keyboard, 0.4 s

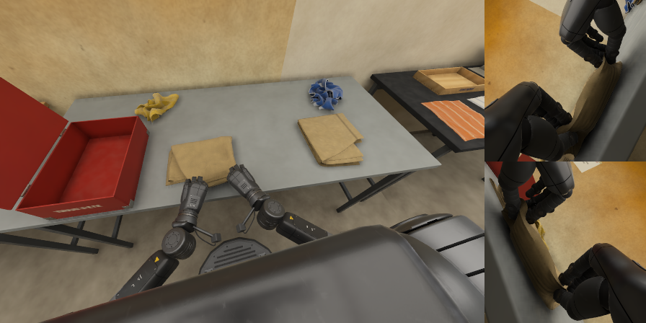R -31 560 319, -19 64 74, -67 -64 38, 0, tips 18 41 123, 23 55 127, 3 48 126, -13 47 121, -28 49 109. L -155 560 276, -19 64 74, -36 66 -66, 1, tips 16 -35 124, 22 -53 127, 4 -50 126, -13 -48 122, -27 -49 109. Base. Head -14 54. Camera 596, 0 83 56, 100 -1 0

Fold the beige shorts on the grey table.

R> d1 r4 s4 k2 thumb -2 -8 7 index 2 8 5 middle -1 7 3 ring 0 3 1 little -1 4 0 L> d2 r3 s5 k2 l1 x1 thumb -2 8 7 index 1 -8 6 middle -1 -6 2 ring 0 -4 1 little -1 -4 1
